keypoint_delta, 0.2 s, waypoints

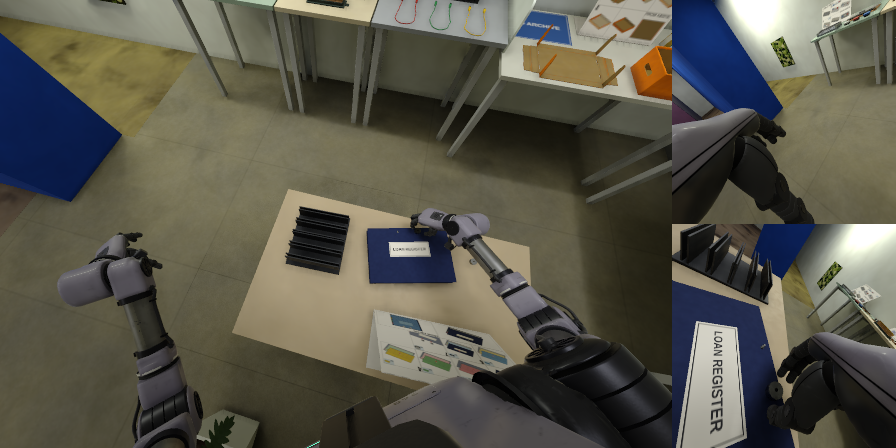R 337 859 310, 1 100 1, -77 1 64, 39, tips 14 20 124, 23 73 125, 5 74 125, -11 40 66, -27 38 59. L -556 655 168, 0 99 15, 70 11 -70, 96, tips 15 12 123, 26 -105 124, 5 -106 125, -16 -106 122, -40 -102 103. Base. Camera 1702, 0 93 36, 100 0 0

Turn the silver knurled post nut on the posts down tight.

R500498501515501549481500452t500500500i500500500m500500500r500500500l500500499 L500500500499499500499499500t500500500i500500500m500500500 B500500500
